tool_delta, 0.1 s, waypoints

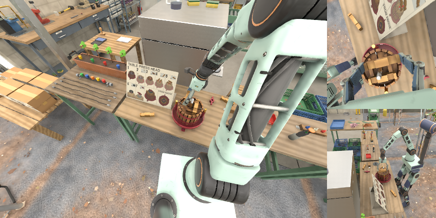R 156 546 473, -21 97 9, 35 -1 94, 113. Base. Camera 1540, 0 82 57, 100 0 0

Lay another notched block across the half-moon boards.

R494484509501500500490 B500500500
